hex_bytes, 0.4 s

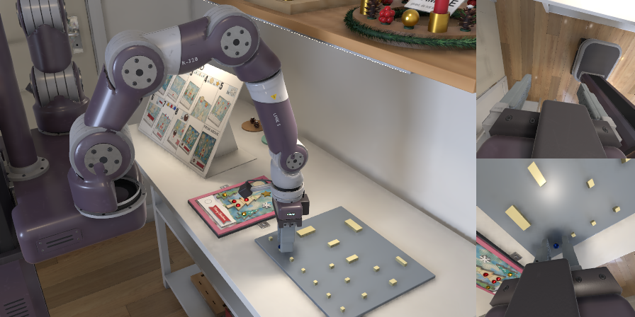R 88 682 849, 0 100 0, 9 0 -100, 26. L -519 594 1324, 0 100 -1, 49 -1 -87, 94. Base. Camera 1495, -1 48 88, 100 3 0

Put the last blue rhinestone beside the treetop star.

80580182E800800800B92800800800800800800000800800800
